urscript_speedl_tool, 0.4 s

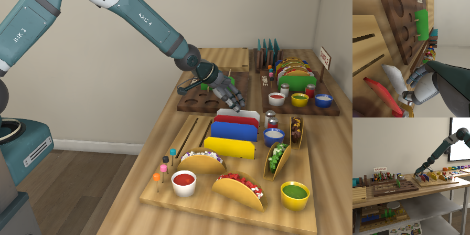R 171 414 843, 57 74 -35, 41 12 91, 20, tips 16 29 124, 22 64 125, 4 64 125. Base. Camera 495, -3 46 89, 100 6 0

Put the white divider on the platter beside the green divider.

speedl(in_tool([0.034, 0.006, 0.038, 0.00, 0.00, 0.00]), a=5)
rq_move(200)
set_thumb([0.000, 0.000, 0.000])
set_index([0.000, 0.000, 0.000])
set_middle([0.000, 0.000, 0.000])
set_base([0.000, 0.000, 0.000])
